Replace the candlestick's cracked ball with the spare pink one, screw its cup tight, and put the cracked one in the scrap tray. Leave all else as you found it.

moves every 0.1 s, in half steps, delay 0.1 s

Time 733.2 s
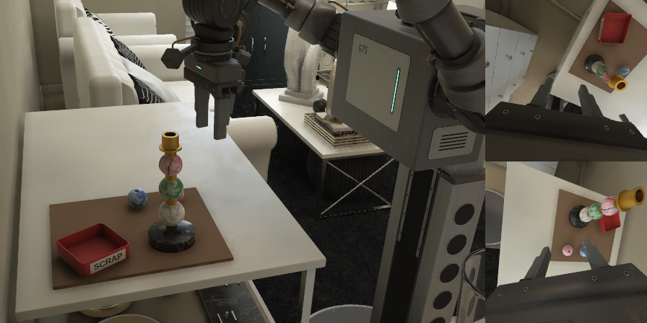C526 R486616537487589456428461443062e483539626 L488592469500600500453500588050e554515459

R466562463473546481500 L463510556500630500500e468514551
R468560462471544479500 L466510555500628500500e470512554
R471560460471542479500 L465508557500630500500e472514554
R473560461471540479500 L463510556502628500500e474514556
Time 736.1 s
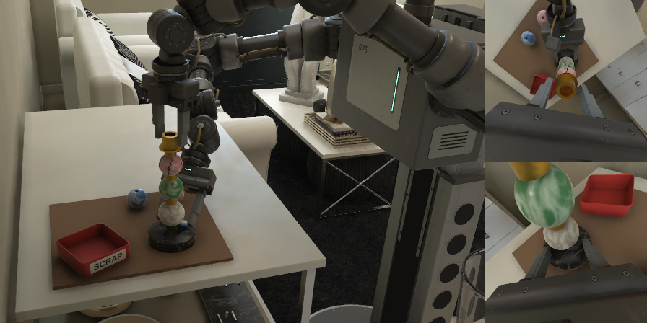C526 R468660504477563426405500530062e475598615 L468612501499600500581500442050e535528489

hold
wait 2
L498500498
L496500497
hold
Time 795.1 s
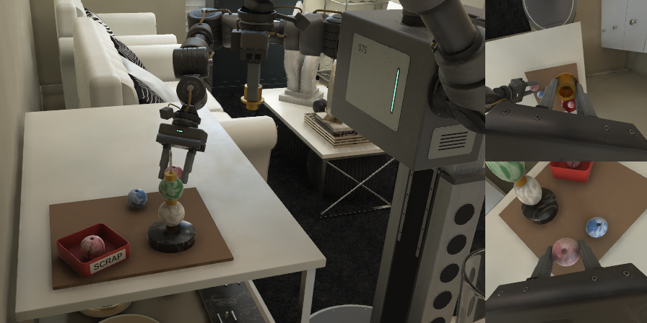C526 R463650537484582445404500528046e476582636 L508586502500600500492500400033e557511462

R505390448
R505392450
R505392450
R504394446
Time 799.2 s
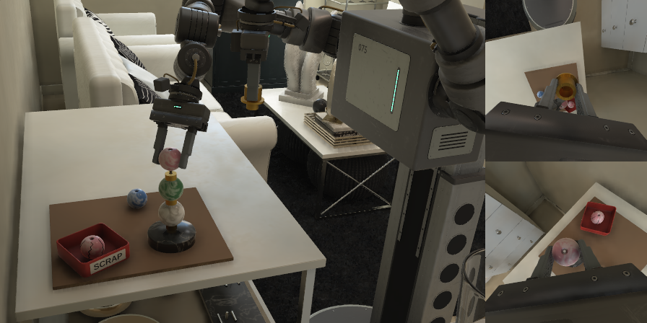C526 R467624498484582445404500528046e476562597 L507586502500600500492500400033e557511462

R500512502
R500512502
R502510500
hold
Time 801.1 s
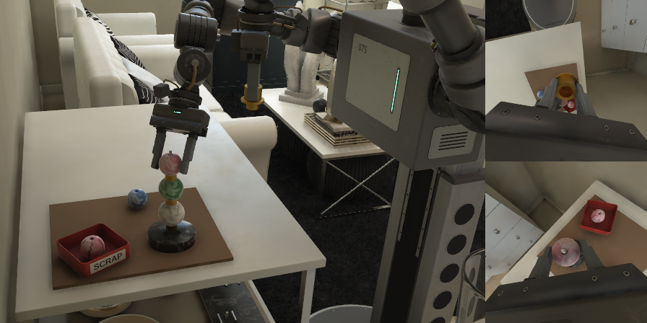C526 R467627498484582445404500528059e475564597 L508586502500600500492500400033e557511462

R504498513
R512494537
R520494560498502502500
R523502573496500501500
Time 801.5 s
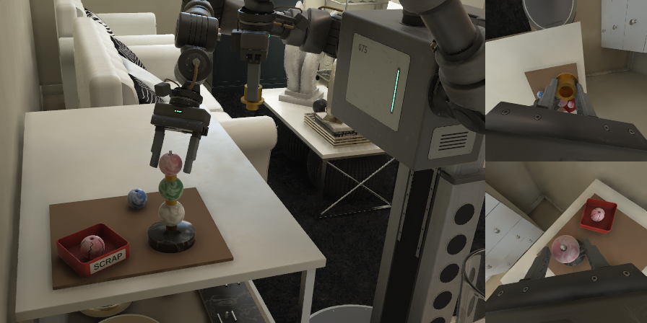C526 R467626501484582445404500528062e475564600 L507586502500600500492500400033e557511462

R523526567489500502500
R514564545481500505500
R508596522472500509500 L488506498
R501608504468500510500 L464516498500494500500e490500525
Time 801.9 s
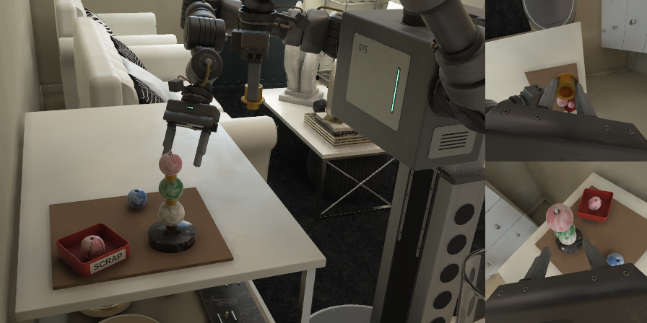C526 R471631513482577439404500529062e473570615 L508586502500600500492500400033e557511462

R497598491472500507500 L438528497500490500500e473510540
R492582478 L415536499500486500500e454524551
R488564465493500503500 L403542497500484502500
R488554453 L396546493500482502500
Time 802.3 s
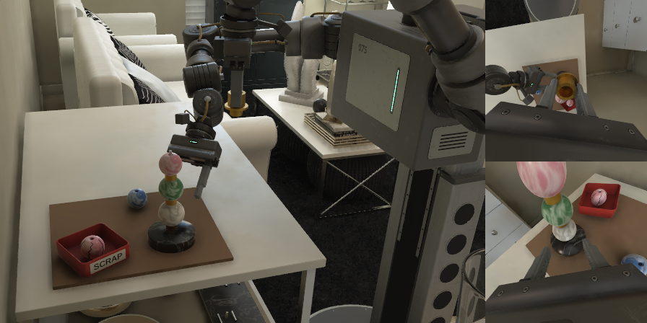C526 R471650512478565428404500529062e474594624 L497591502501600500498500400033e552513468

R490546455 L396548491500480502500
R491534470 L395546495500480502500
R494524487 L409542498500484502500
R499518496 L433538500500488502500
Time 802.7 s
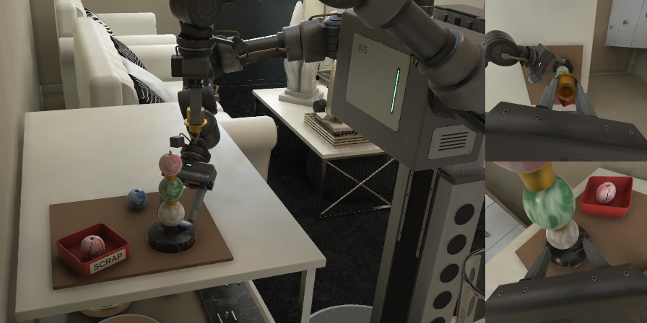C526 R469659504478565427404500529062e475601617 L478600500501600500510500401033e539524481

R500512498 L460536499
L480534498
L492530499500498500500
R500508500
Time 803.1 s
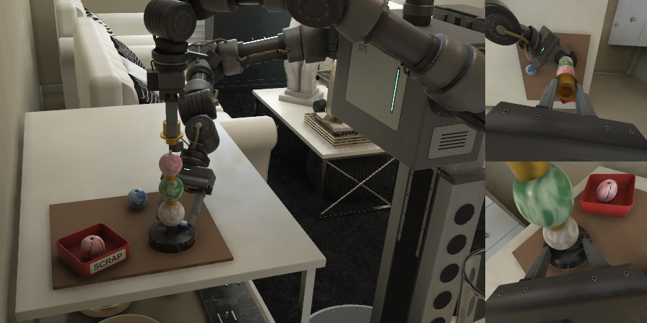C526 R468661504478564426404500529062e476603616 L468607500500600500516500401033e532533488

hold
hold
L498504498
L498512498
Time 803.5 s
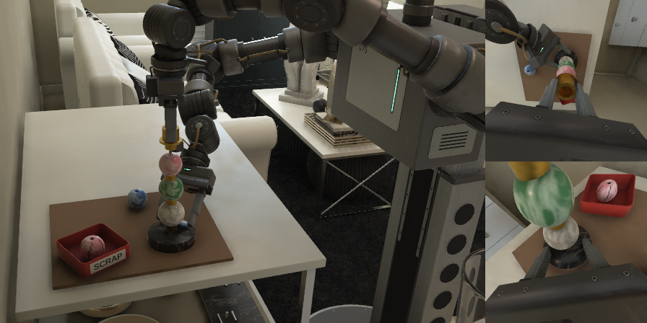C526 R468661504478564426404500529062e476603616 L468609500500600499517499401033e532535488

L498516498
L498516498
hold
hold
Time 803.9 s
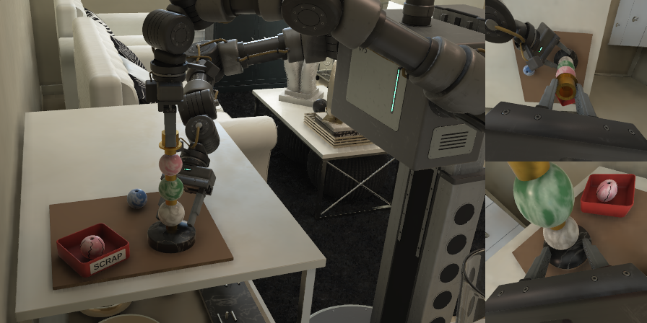C526 R468661504478564426404500529062e476603616 L467612500500600500517500401033e531536487

hold
L500502500500546500500
L500502498500594500500
L500504498500622500500
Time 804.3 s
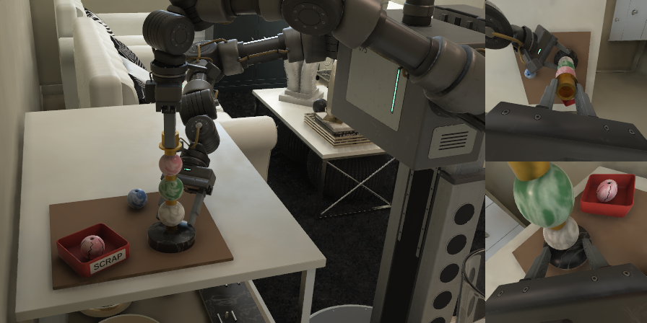C526 R468661504478564426404500529062e476603616 L467612500500600500499500400033e531536487

L500504498500626500500e504492499
L500504500500624500500e500500498
L498504500500624500500e498504498
L500504500500626500500e500500498
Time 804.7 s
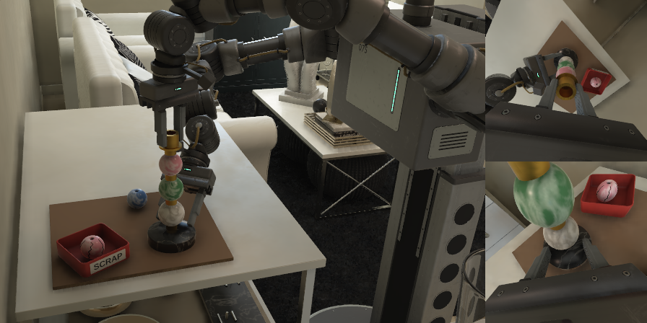C526 R468661504478564426404500529062e476603616 L467612500500600500426500432033e532533487

L500504500500626500500e501500496
L500504500500624500500e501500496
L498504500500624500500e498500498
L500504500500626500500e498502498
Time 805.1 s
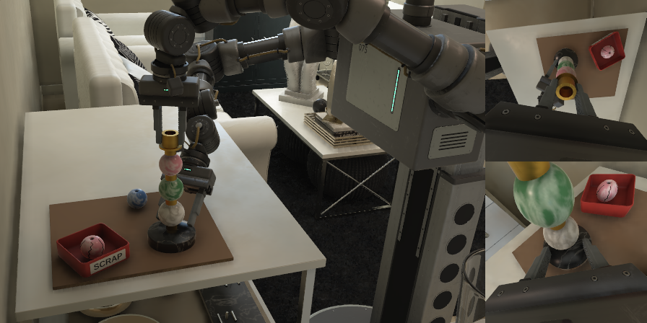C526 R468661504478564426404500529062e476603616 L467612500499600500400500509033e533533486

L500504500500626500500e498502498
L500504500500626500500e500502498
L500504500500626500500e500500500
L500504500500626500500e500500500
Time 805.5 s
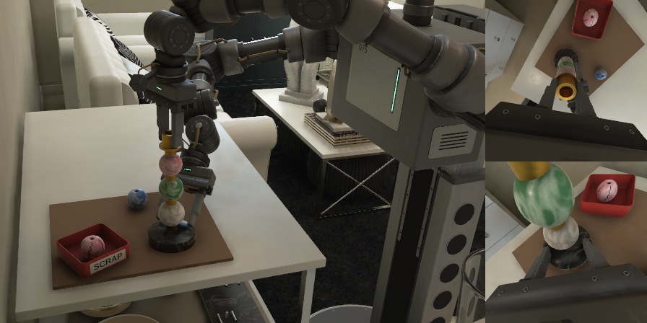C526 R468661504478564426404500529062e476603616 L467612500500600500439500580033e533533486

L500504500500626500500e500500500
L500504500500624500500e500500500
L500504500500626500500e498502502
L500504500500626498500e498504502
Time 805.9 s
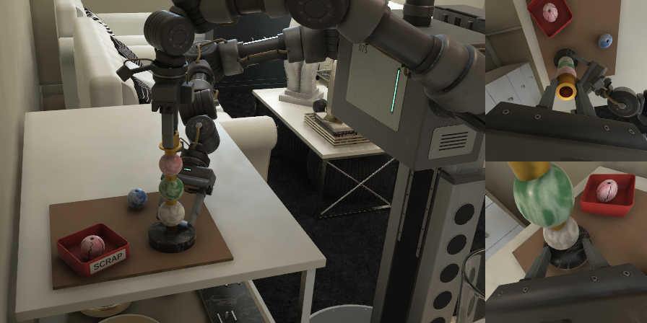C526 R468661504478564426404500529062e476603616 L467612500500600500518500598033e533533486

L500504500500626498500e500502502
L500504500500626500500e500500502
L500504500500626500500e500500502
L500504498500624498500e500500502
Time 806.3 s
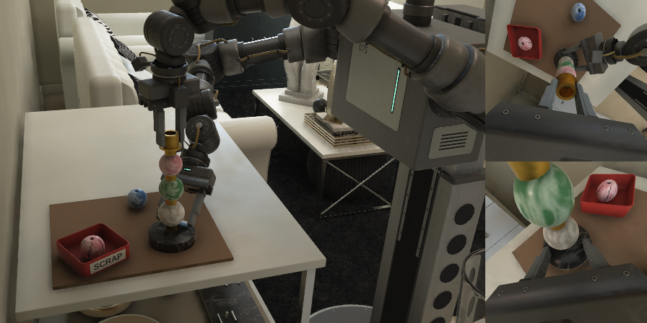C526 R468661504478564426404500529062e476603616 L467612500500600500585500552033e533533487

L500504500500624500500e500498500
L500504500500624500500
L500504498500616500500
L500504500500580500500
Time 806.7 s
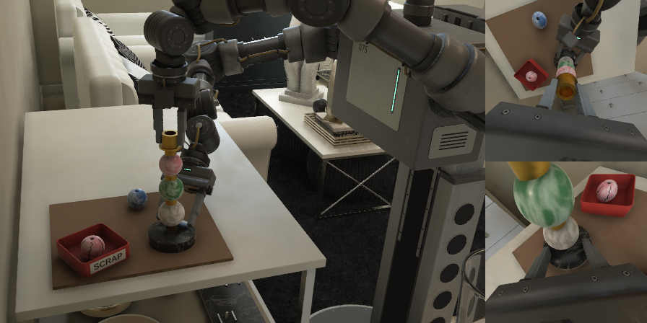C526 R468661504478564426404500529062e476603616 L467612500500600500596500473033e533532487

L500504500500536500500
hold
hold
L498500500500500500500
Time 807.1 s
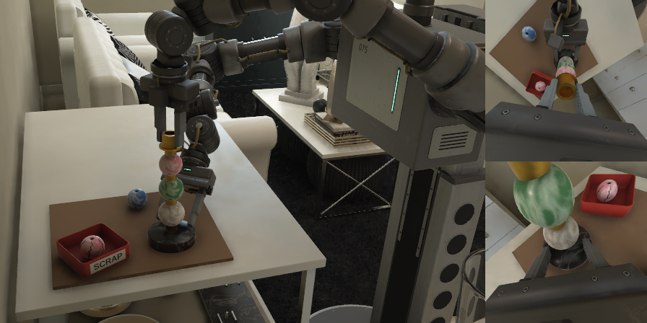C526 R468661504478564426404500529062e476603616 L467612500500600500586500449033e534530488

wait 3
L500502498500496500511
L500502498500486500500
L500502500500448500500
L498502500500408500500
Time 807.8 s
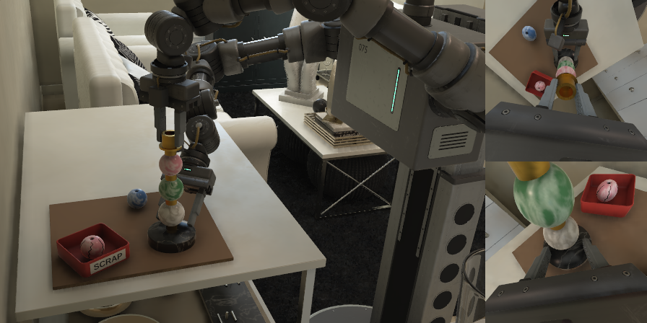C526 R468661504478564426404500529062e476603616 L468612500500600500588500452039e534530488

L498502500500382500500
L498500498500376500500
L500500500500376500500
L500500500500376500500
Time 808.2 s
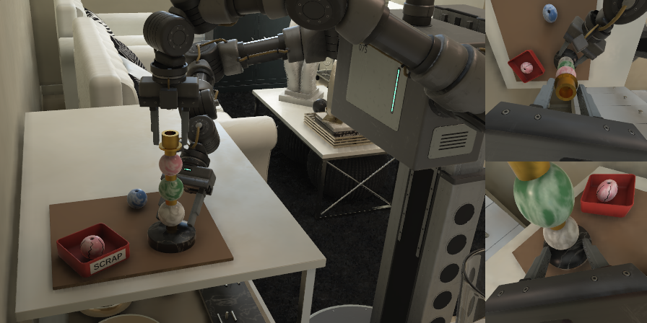C526 R468661504478564426404500529062e476603616 L467612500500600500598500519044e532534486

L500502500500376498500e490520500
L498502498500374498500e496510501
L498500500500376500500e498502502
L500500500500378500500e498500500
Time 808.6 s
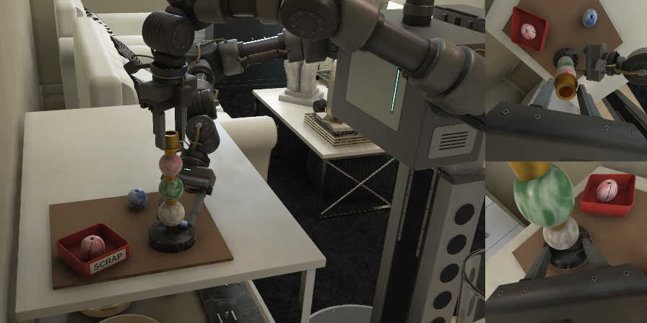C526 R468661504478564426404500529062e476603616 L467612500500600501552499585044e530538486

L500500500500378500500e500500498
L498502498500376500500e500498500
L498500498500376500500e500498500
L498500498500376500500e498500502
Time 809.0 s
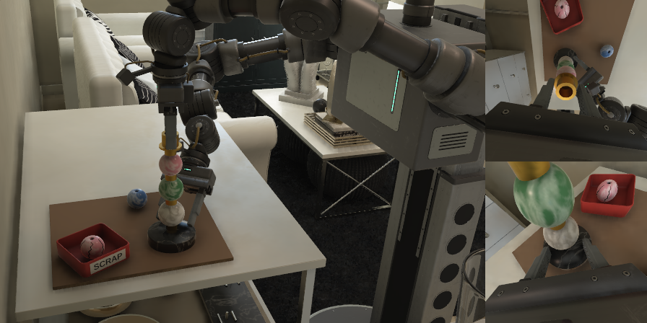C526 R468661504478564426404500529062e476603616 L467612500500600501473499596044e530538486

L500500500500376500500e498502500
L500500500500376500500e498502500
L500500500500376500500e500500500
L498502498500376500500e500500502
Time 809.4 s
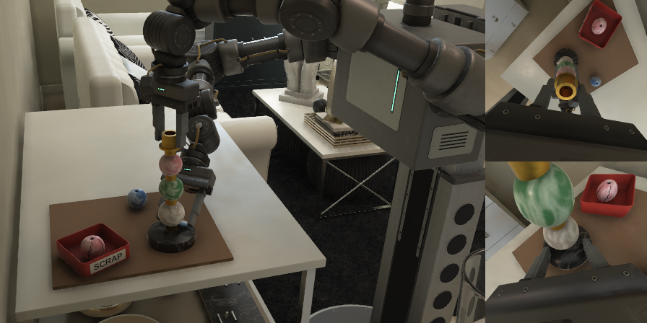C526 R468661504478564426404500529062e476603616 L467612500499600500411499546044e530538485

L498502498500376500500e500498502
L498500498500374500500e499500504
L500500500500376500500e502498502
L500500500500376500500e502500502
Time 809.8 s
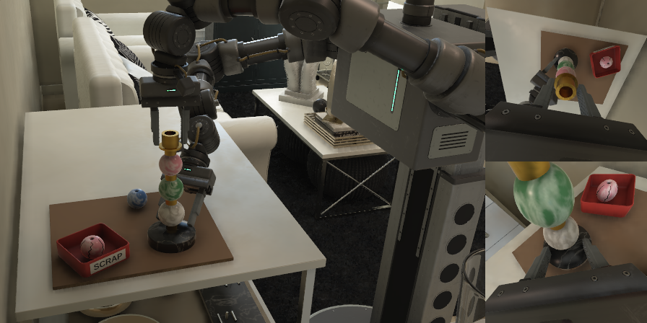C526 R468661504478564426404500529062e476603616 L467612500499600500406499465044e530538486

L500500500500376500500e500500502
L498500498500374500500e502500500
L498502498502376500500e498500502
L500502500500384500500e502500502
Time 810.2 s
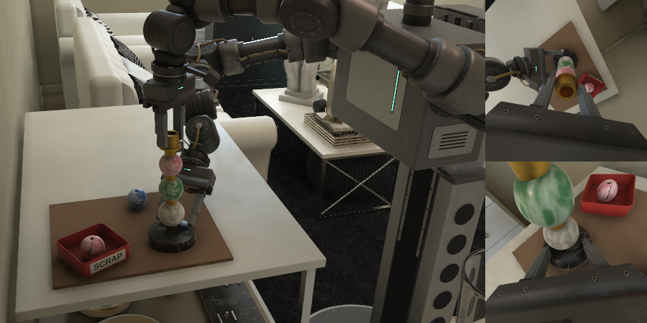C526 R468661504478564426404500529062e476603616 L467612500500600499462499407044e530538486

L500500500500422500500
L500500500500464500500
hold
hold
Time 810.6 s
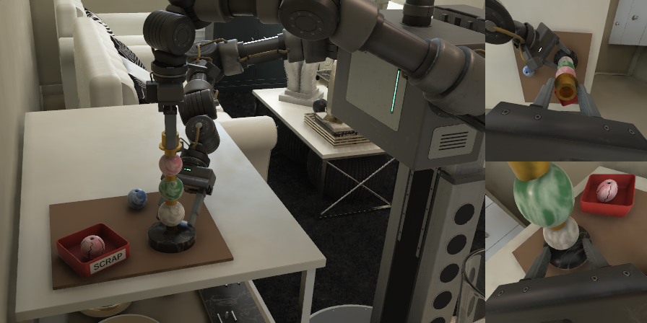C526 R468661504478564426404500529062e476603616 L468612500500600499516499401044e530538487

hold
hold
L498502498
L496502497
hold
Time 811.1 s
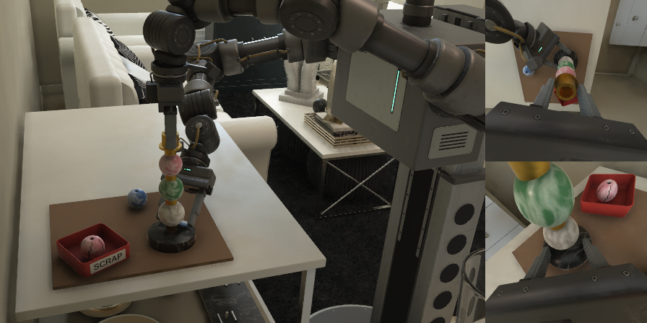C526 R468661504478564426404500529062e476603616 L468612500500600499516499401044e530538486

hold
hold
L500500500500500500479
hold
hold
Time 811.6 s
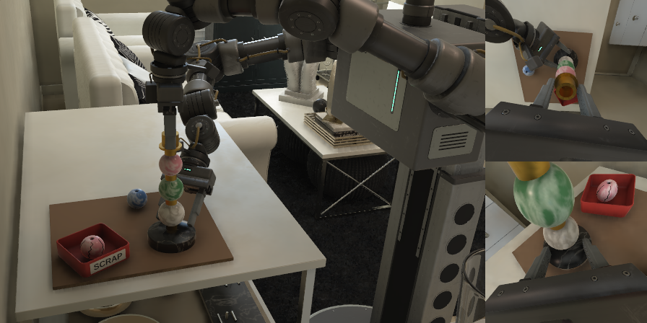C526 R468661504478564426404500529062e476603616 L467612500500600499516499401044e530538487

L498502500502508498500
L498502500502546498500
L498502500500588500500
L498502500500618500500e516468501
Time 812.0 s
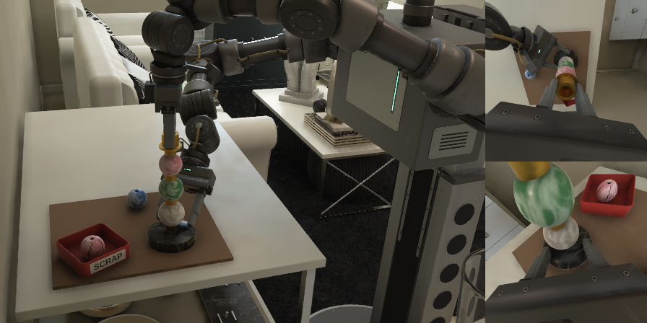C526 R468661504478564426404500529062e476603616 L467612500500600500499500400033e530538487

L498502500500624500500e514474501
L500502500500626500500e508486501
L498502500500624500500e502498500
L498502500500624500500e500500500
